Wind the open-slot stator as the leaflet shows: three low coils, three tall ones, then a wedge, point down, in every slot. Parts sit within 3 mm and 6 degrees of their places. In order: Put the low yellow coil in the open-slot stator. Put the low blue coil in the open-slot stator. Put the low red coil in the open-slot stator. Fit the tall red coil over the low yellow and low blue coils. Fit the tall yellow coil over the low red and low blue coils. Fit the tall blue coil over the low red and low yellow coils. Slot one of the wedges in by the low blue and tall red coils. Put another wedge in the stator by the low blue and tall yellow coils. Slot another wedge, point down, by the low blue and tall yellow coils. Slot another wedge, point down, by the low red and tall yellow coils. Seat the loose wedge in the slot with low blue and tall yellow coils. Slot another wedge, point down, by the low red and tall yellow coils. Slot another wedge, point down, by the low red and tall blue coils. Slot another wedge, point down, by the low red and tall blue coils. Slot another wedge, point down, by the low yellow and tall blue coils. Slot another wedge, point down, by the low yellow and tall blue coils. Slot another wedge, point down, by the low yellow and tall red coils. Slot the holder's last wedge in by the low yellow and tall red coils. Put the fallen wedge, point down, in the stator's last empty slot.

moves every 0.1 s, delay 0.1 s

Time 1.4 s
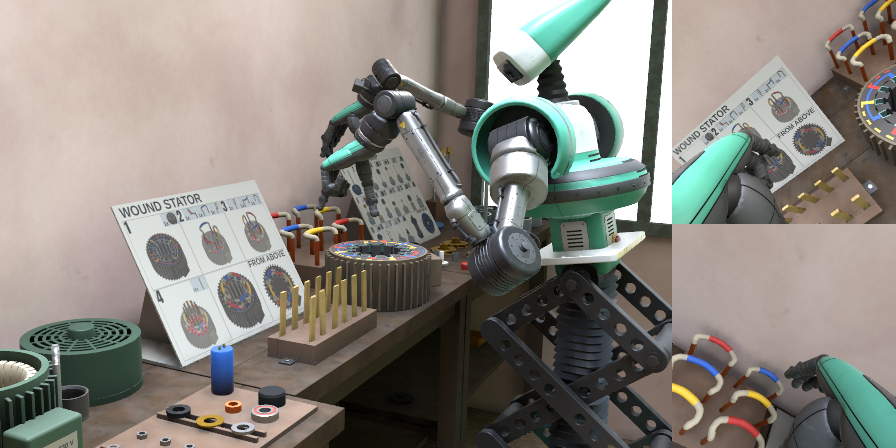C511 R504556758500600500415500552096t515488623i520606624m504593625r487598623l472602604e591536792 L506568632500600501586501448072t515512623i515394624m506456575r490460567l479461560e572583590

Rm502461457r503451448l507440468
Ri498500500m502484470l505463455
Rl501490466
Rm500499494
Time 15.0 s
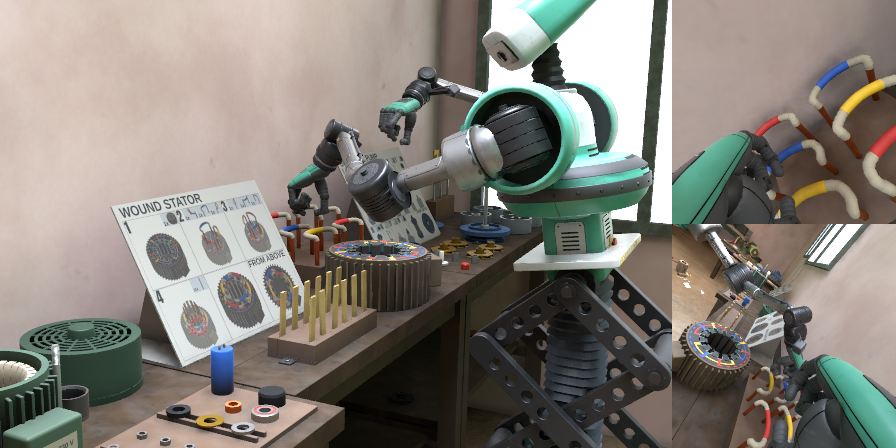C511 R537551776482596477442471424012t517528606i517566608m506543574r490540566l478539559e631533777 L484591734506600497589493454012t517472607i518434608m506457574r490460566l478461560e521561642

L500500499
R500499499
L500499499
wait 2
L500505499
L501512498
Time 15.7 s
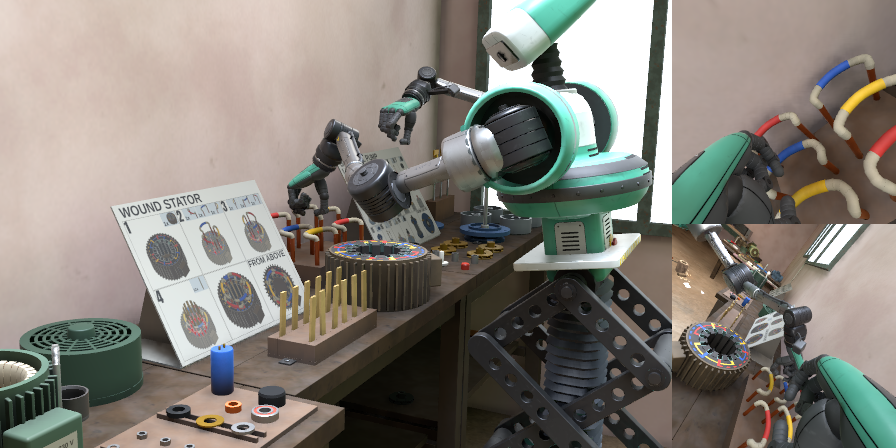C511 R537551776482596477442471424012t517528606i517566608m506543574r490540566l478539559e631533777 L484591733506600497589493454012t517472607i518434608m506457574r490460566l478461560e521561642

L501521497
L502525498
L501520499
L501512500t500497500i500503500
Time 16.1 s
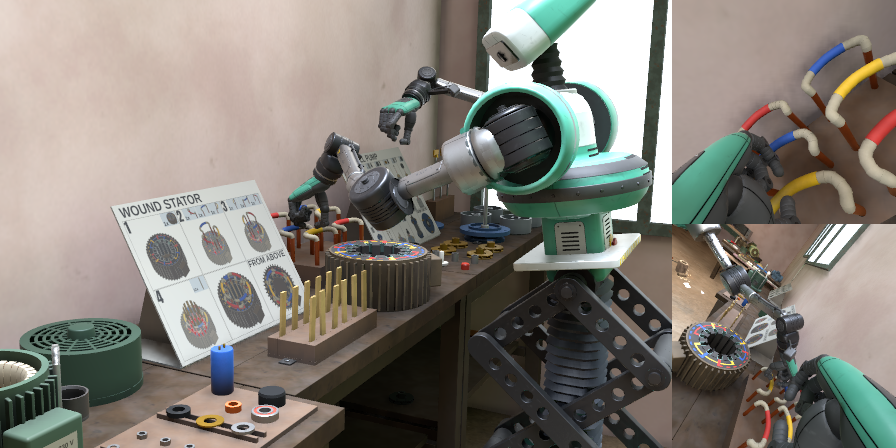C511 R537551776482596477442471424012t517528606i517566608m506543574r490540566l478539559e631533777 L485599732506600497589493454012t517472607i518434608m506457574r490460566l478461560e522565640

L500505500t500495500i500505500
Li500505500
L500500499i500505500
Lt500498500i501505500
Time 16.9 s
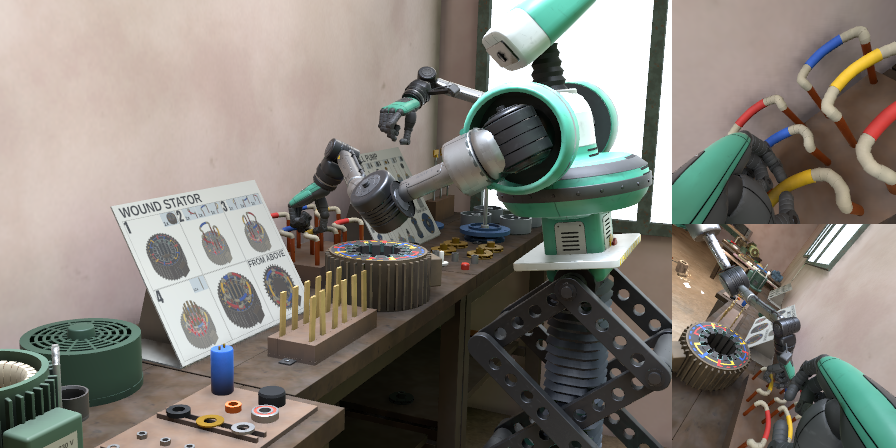C511 R537551776482596477442471424012t517528606i517566608m506543574r490540566l478539559e631533777 L485601732506600497589493454003t517468607i519443609m506457574r490460566l478461560e522566640

Lt502481489i503515488
Lt502483490m500500497r500500497l501499497
Lt502481489i504517489m500500497r500500497
Lm500500497r500500497l500500498
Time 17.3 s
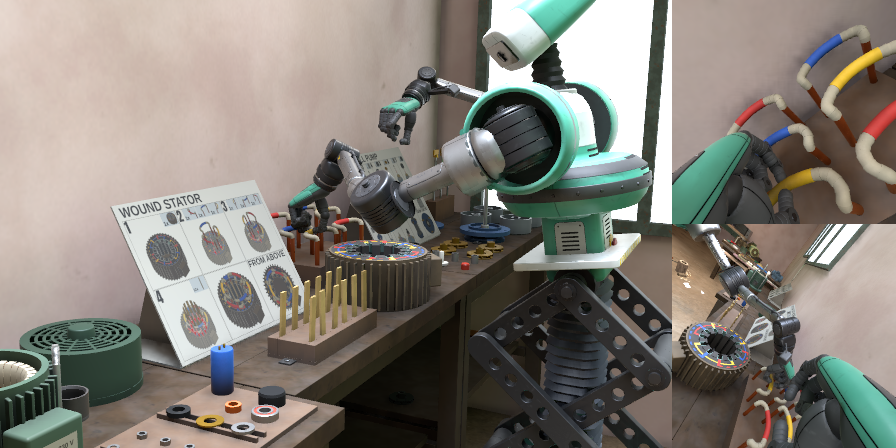C511 R537551776482596477442471424012t517528606i517566608m506543574r490540566l478539559e631533777 L485602732506600497589493454000t518465606i519444607m506457570r490460563l479460556e522567640

Lm500500497r500500497l500500498
Lm500500497r500500497l500500498
hold
L501499501m500500497r500499498l500499498
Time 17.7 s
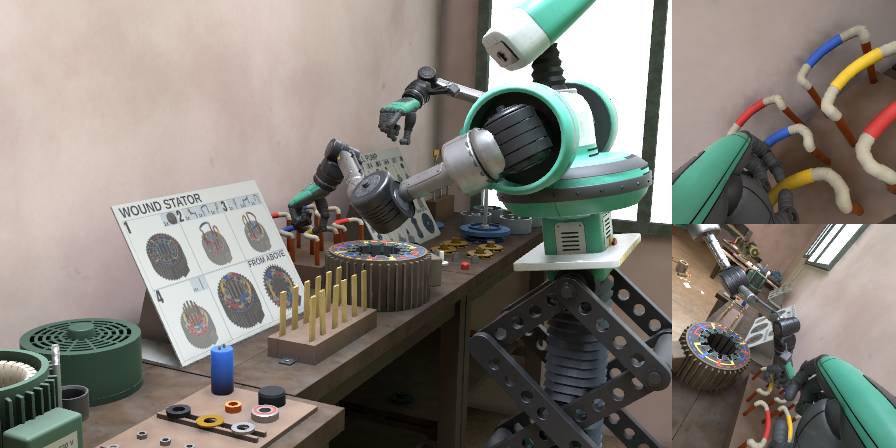C511 R537551776482596477442471424012t517528606i517566608m506543574r490540566l478539559e631533777 L485602732506600497589493454000t518465606i519444608m506457566r490460559l479460554e522567640

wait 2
L500499500t502482489m500499498r500499499l500499499
hold
L500497500
L500492500m500499500r499499499
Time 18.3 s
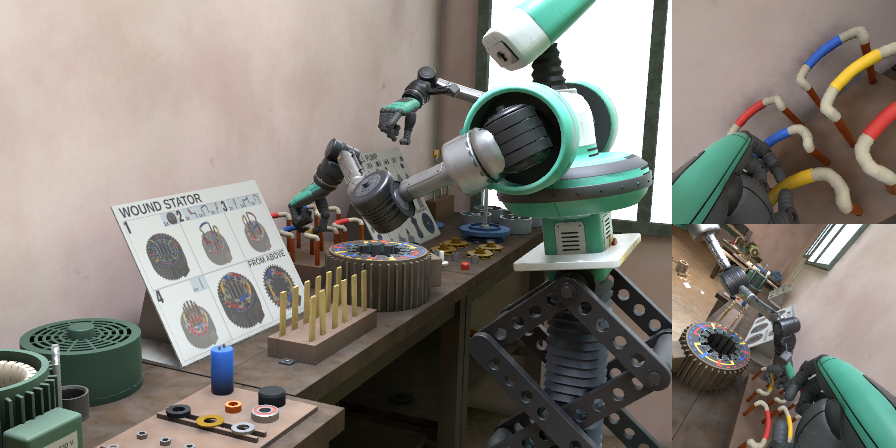C511 R537551776482596477442471424012t517528606i517566608m506543574r490540566l478539559e631533777 L485601733506600497589493454000t518465606i519444608m506456563r490458557l478458551e522566640

L500480500
L500463500
L500448500
L501439500e491472508
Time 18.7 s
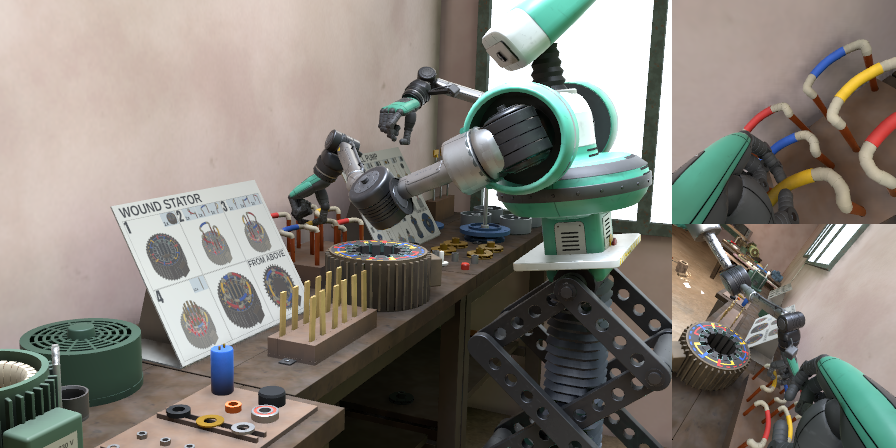C511 R537551776482596477442471424012t517528606i517566608m506543574r490540566l478539559e631533777 L485594732506600497589493454001t518465606i519444608m506455563r490458556l478458551e521564641

L502438500500501500500e492469508
L503442499500503499500
L509454496500509499500e493478500
L518471492500518499500e488486487
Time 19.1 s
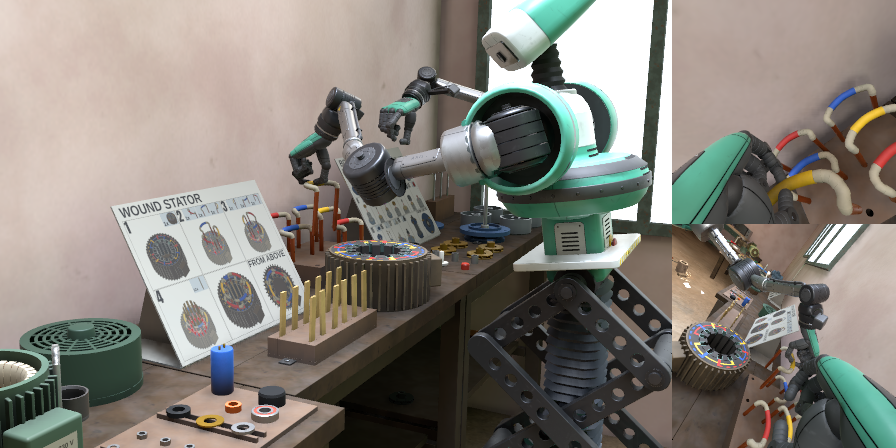C511 R537551776482596477442471424012t517528606i517566608m506543574r490540566l478539559e631533777 L485570733506600497588493453001t518465606i519444608m506455563r490458556l478458551e518552644

L528485489500527499500e484493475
L537494486500535499500e486503472
L542499484499540498500e491511475
L545500484499542498500e494513480
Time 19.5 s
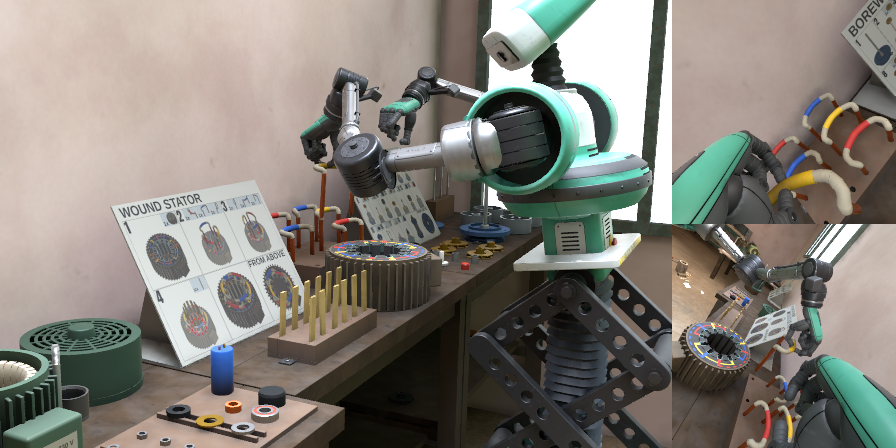C511 R537551776482596477442471424012t517528606i517566608m506543574r490540566l478539559e631533777 L496562728505600495566493426001t518465606i519444608m506455563r490458556l478458551e513549636

L545499484500543498500e493504480
R501500500 L545500484499543498500e495502484
L544499484499542498500e499503492
L545501484499541498500
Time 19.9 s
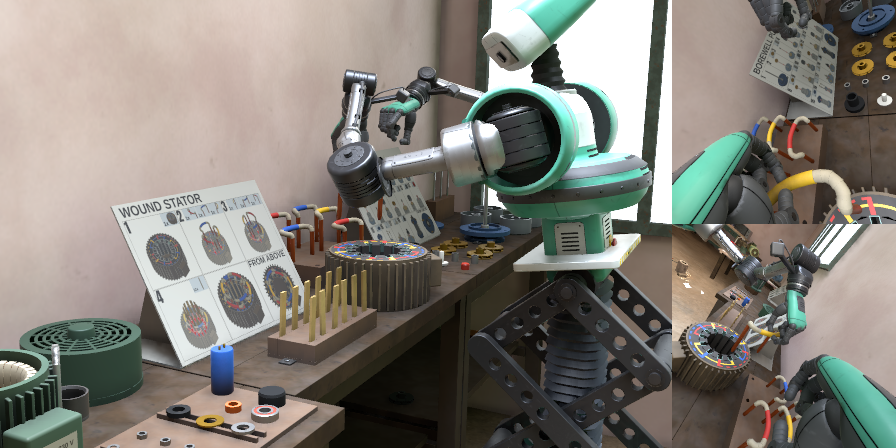C511 R537551776482596477442471424012t517528606i517566608m506543574r490540566l478539559e631533777 L514562722502600491513491401001t518465606i519444608m506455563r490458556l478458551e511552628

L540502486499536498500
L532504489498529498500
L521511492499520499500
L511521496499511499500
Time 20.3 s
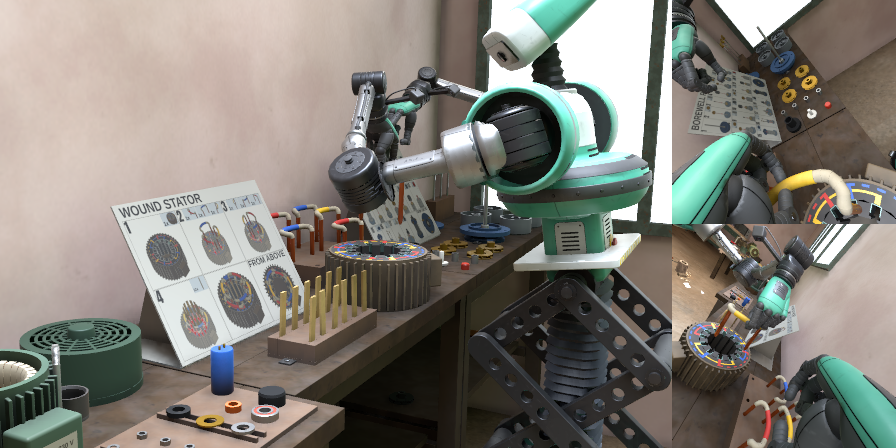C511 R537551776482596477442471424012t517528606i517566608m506543574r490540566l478539559e631533777 L530563716498599490463490408001t518465606i519444608m506455563r490458556l478458551e511555628

L504521498
L502512499
hold
hold
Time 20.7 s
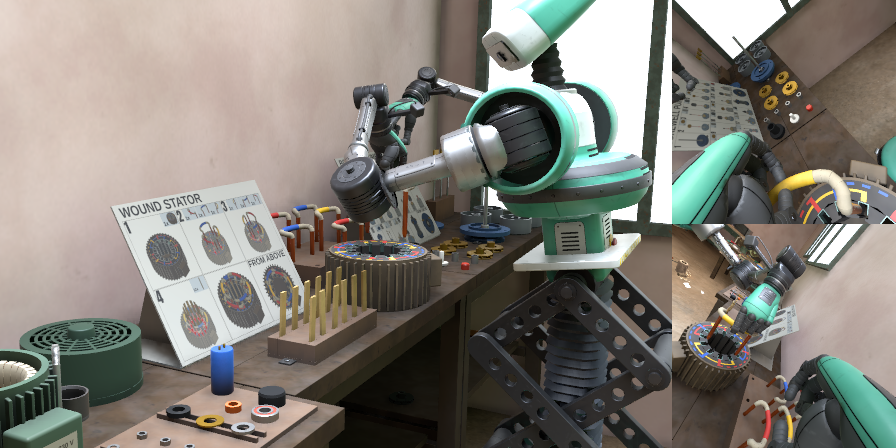C511 R537551776482596477442471424012t517528606i517566608m506543574r490540566l478539559e631533777 L533570715498599489454490412001t518465606i519444608m506455563r490458556l478458551e513559627

L500499500
hold
hold
L500501500
L501503500499500500500
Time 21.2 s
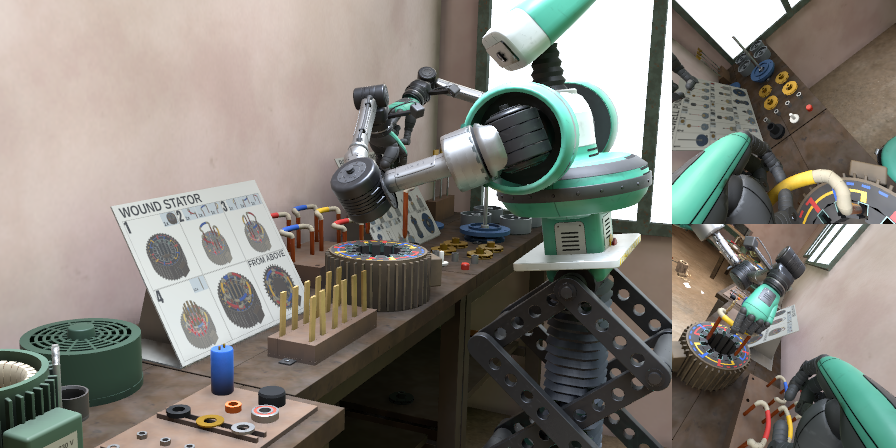C511 R537551776482596477442471424012t517528606i517566608m506543574r490540566l478539559e631533777 L533570715498599489454490412001t518465606i519444608m506455563r490458556l478458551e513559627

L501505499499499500500
L501505499499499500500
L500505499499498500500
L500505500
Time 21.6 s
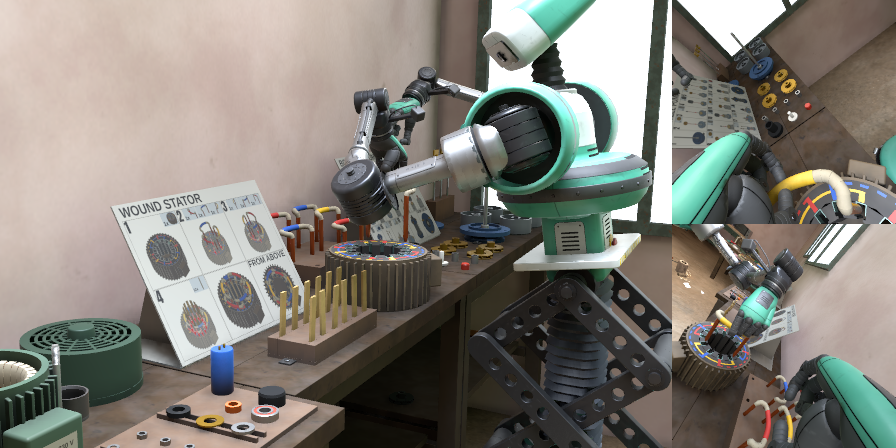C511 R537551776482596477442471424012t517528606i517566608m506543574r490540566l478539559e631533777 L533572715498599488455489411001t518465606i519444608m506455563r490458556l478458551e513560626

L501505500499499500500
L501505500499499500500
L500505500
L500505499
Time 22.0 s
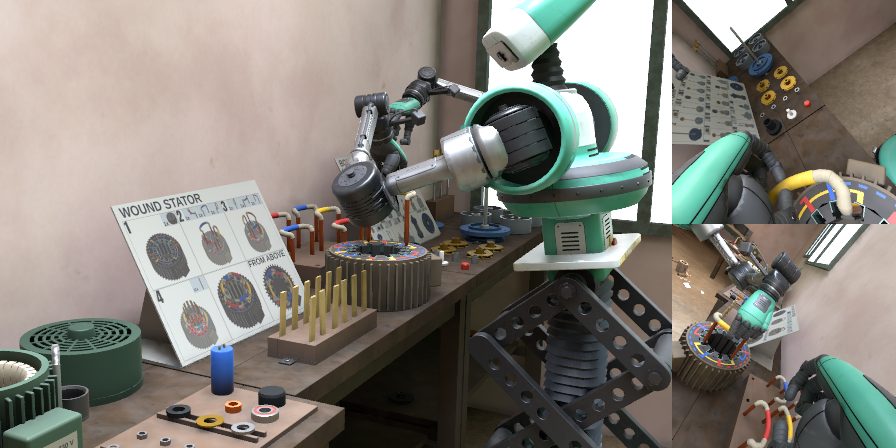C511 R537551776482596477442471424012t517528606i517566608m506543574r490540566l478539559e631533777 L533575715499599487457488411001t518465606i519444608m506455563r490458556l478458551e513561626

L500505499
L501505499
L500505500
L500504500
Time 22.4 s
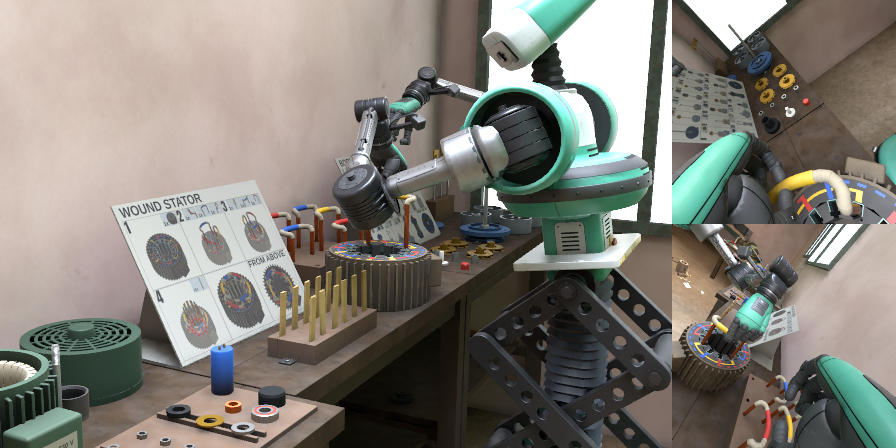C511 R537551776482596477442471424012t517528606i517566608m506543574r490540566l478539559e631533777 L533577714499599487457488411001t518465606i519444608m506455563r490458556l478458551e513562625

L500504500
hold
hold
hold
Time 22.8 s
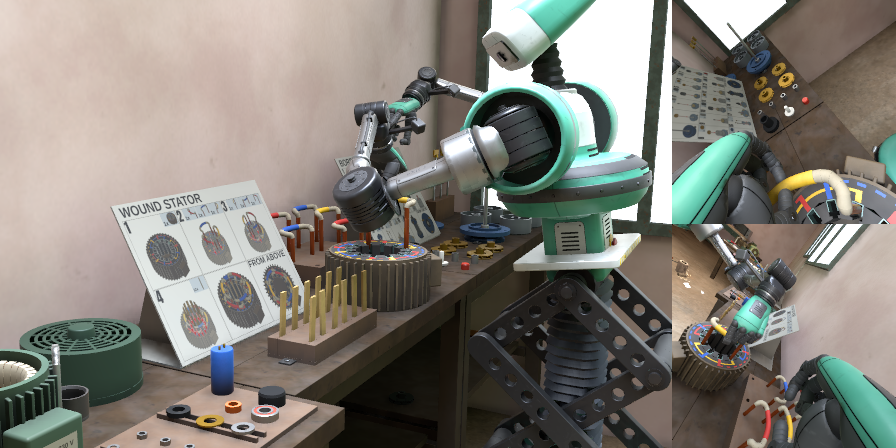C511 R537551776482596477442471424012t517528606i517566608m506543574r490540566l478539559e631533777 L533579714499599487457488411001t518465606i519444608m506455563r490458556l478458551e514563625

L500503500
L500509500
L501520499
L501528499
L501534500
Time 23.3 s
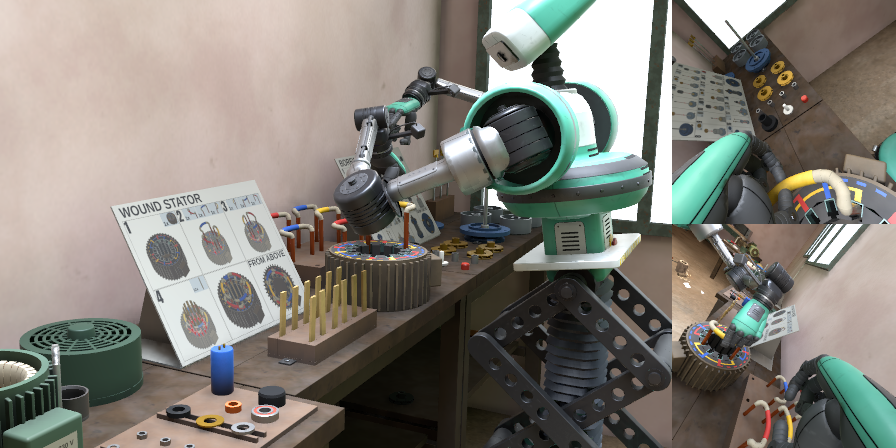C511 R537551776482596477442471424012t517528606i517566608m506543574r490540566l478539559e631533777 L533583714499599487457488410001t518465606i519444608m506455563r490458556l478458551e514565624

L500534500
L501529499
L501521499t501486492i503514491
L501512500t500495498i501505498
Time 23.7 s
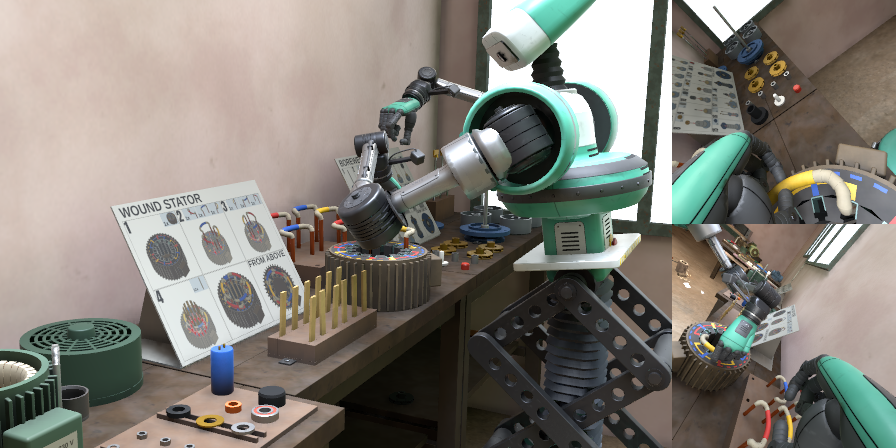C511 R537551776482596477442471424012t517528606i517566608m506543574r490540566l478539559e631533777 L533596714499599487457488411001t518465606i519444608m506455563r490458556l478458551e517571621

L500505500t500501500i500499500
Lt500501500
Lt500502500i500498500
Lt500503500
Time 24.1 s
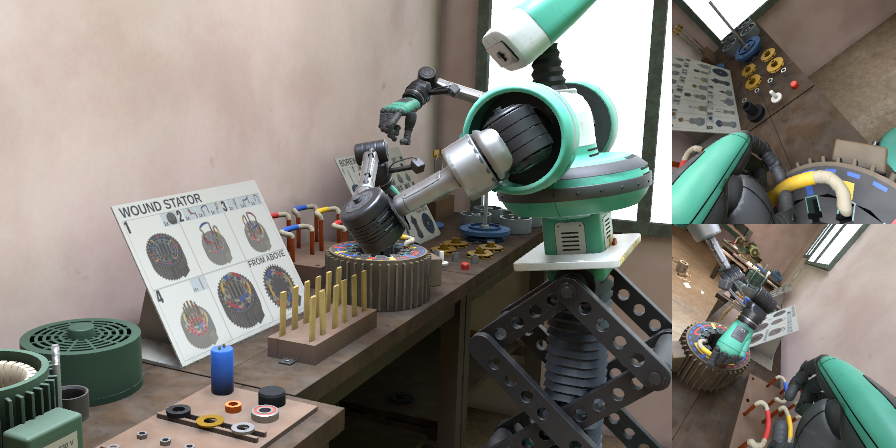C511 R537551776482596477442471424012t517528606i517566608m506543574r490540566l478539559e631533777 L534600715499599487457488410003t518467607i518442608m506455563r490458556l478458551e517572620

Lt500506501i499493499m500501502r500501501l500501501
Lt500506500i499491499m500501505r500503503l500500503
Lt500503500i499494500m500500506r500501506l500501504
L500498500t500500499m500500506r500501505
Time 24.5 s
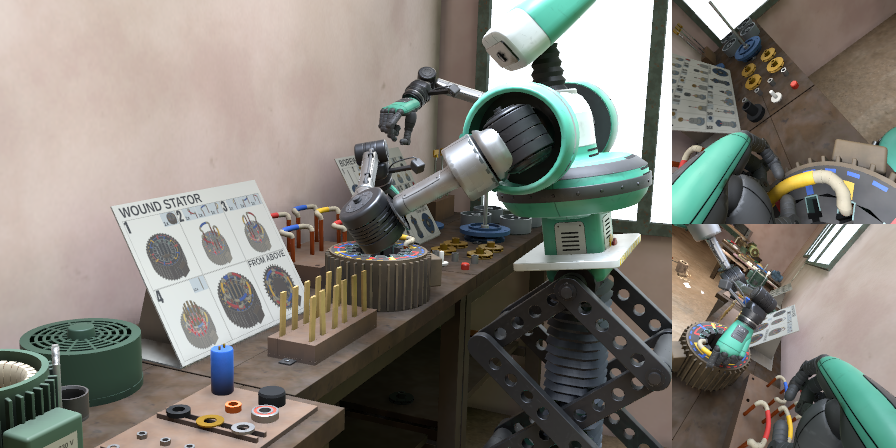C511 R537551776482596477442471424012t517528606i517566608m506543574r490540566l478539559e631533777 L533600714499599487457488410012t518472607i518436608m506456565r490459558l478459552e517572620

R498501498500501500500 L500493500m500500505l501502504
R493503496500504500500 L500485500m500501505r500500502
R483508490500511500500 L500472499r500500502l501501503
R472514483500518500500 L498462497r500500502
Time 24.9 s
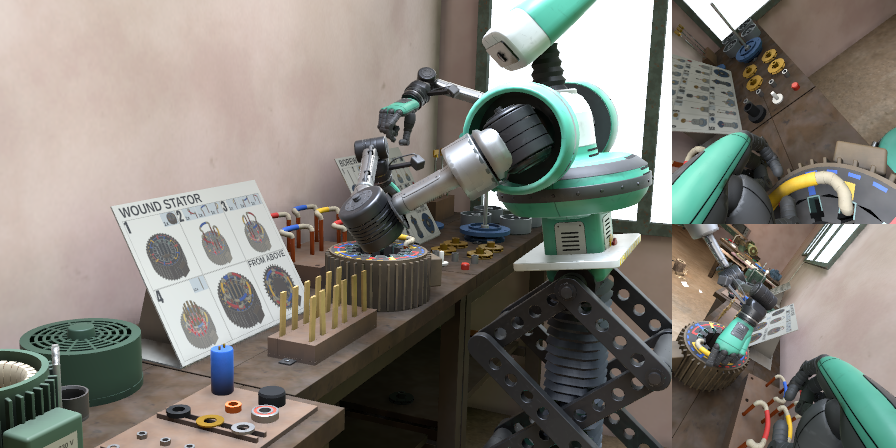C511 R536552775482596478440471425012t517528606i517566608m506543574r490540566l478539559e631534777 L533597714499599487457488411013t518473606i517433608m506456572r490460563l478461557e517571621

R462521476500525500500 L491465490502499499500r500500502
R454525472500531500500 L483475481503499499500l500500501
R450526470500533501500e493499500 L473481469504499498500
R450525470500532501500 L466482461505498498500
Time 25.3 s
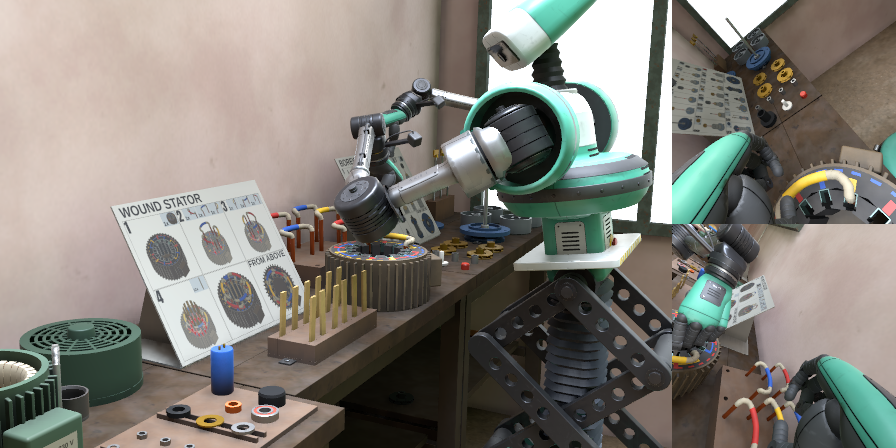C511 R521560767477596485419472449012t517528606i517566608m506543574r490540566l478539559e631535777 L530584711499599489458490410013t518473606i517433608m506457574r490460565l479461559e514567618

R453523471501531502500 L463482458505498497500
R455523472501529502500 L464483459505498497500
R455522472501529502500 L464482460505498498500
R452523471501531501500 L462482458506498498500
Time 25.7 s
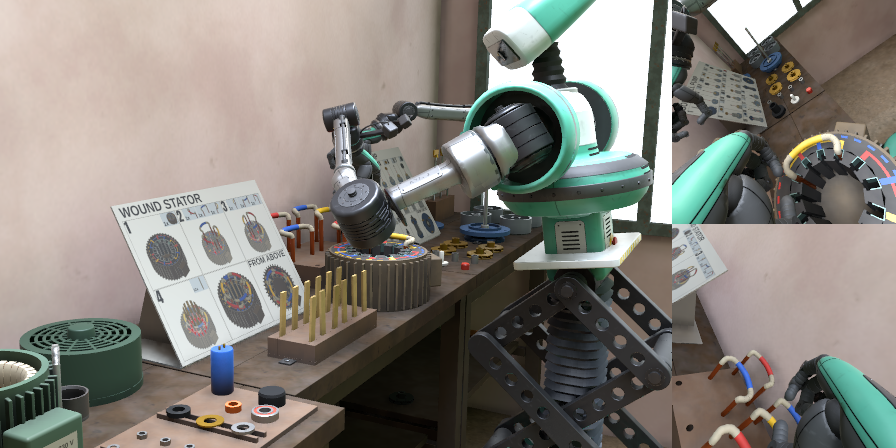C511 R502570756472596496405472487012t517528606i517566608m506543574r490540566l478539559e621535777 L516576695503600497460499408013t518473606i517433608m506457574r490460566l478461560e513566602

R451524471501532502500 L460481455506498498500
R452524472501531502500e434514475 L459480452506497498500e503490461
R459526476501526502500e442514471 L459479452507497498500
R471529483501519502500e457515474 L459479453507498497500
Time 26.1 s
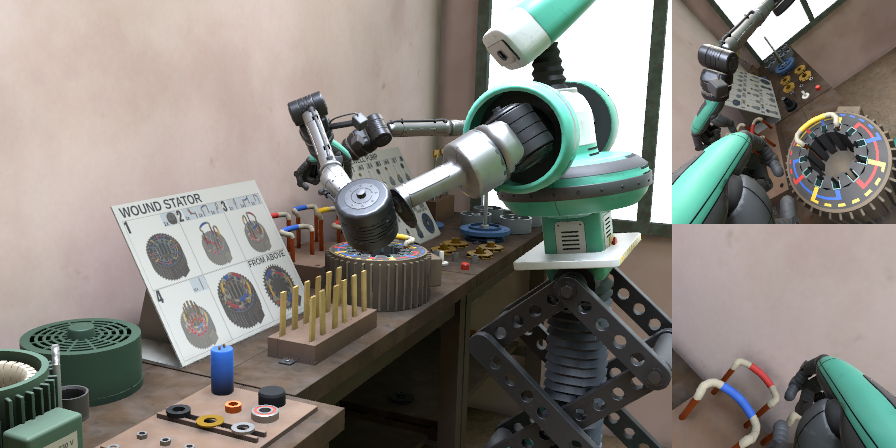C511 R483581745473596508408472527012t517528606i517566608m506543574r490540566l478539559e597539770 L500569677505600507463508407013t518473606i517433608m506457574r490460566l478461560e514563585

R483525490501512501500 L459479453507498498500
R493516496 L460480453506497498500
R498505499 L460479453506497499500
L460480454506498499500
